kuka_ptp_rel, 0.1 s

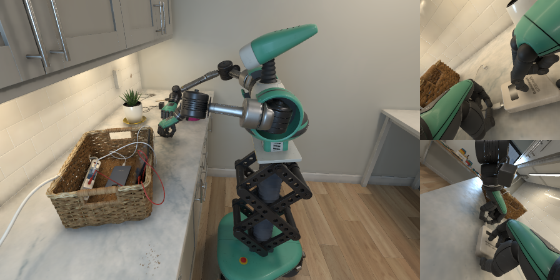R joints 110 59 -124 87 -18 50 88, 520 -199 940, 8 32 -94, 15 93 33, 25, tips 15 19 124, 15 75 125, 6 43 74, -10 40 66, -22 39 59. L joints 105 2 -111 89 56 -80 107, 524 -81 921, 11 5 -99, -97 -22 -12, 0, tips 14 -38 107, 19 -50 108, 7 -45 63, -10 -43 56, -22 -42 51. Torso joints 257. Base. Camera 236 1007 1494, 4 -88 -47, -100 -5 1

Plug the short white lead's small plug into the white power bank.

R: GRIP(21.5)
L: PTP_REL {A1 0.49, A2 1.73, A3 -0.98, A4 2.58, A5 -2.83, A6 2.06, A7 -0.51}
L: SET_thumb({thumb_x 0.0, thumb_y 2.0, thumb_z 1.0})
L: SET_index({index_x 0.0, index_y -1.0, index_z 1.0})
L: SET_middle({middle_x 0.0, middle_y -0.3, middle_z 1.0})
L: SET_ring({ring_x 0.1, ring_y 1.2, ring_z 1.2})
